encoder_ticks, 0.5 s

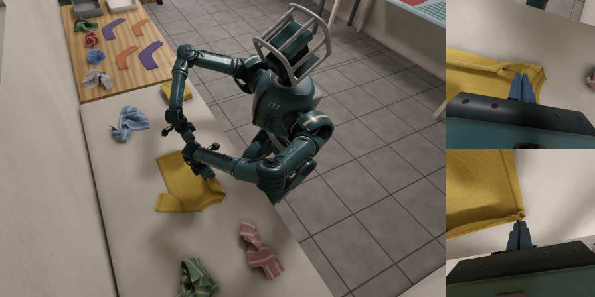R joints 108 30 -120 97 -59 78 -125, 402 -137 911, -34 0 -94, 0 -100 0, 2. L joints 108 26 -114 92 123 -84 58, 415 104 953, -33 0 -94, -1 100 0, 3. Torso joints 367. Base. Camera 651 683 1879, -29 -57 -77, -90 44 1
3273,2392,679,3153,1378,2939,626,2,3278,2344,754,3097,3452,1087,2703,3,367,0,0,2048

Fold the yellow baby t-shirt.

3178,2303,685,2911,1497,3104,491,0,3175,2248,752,2832,3522,953,2565,2,367,0,0,2048
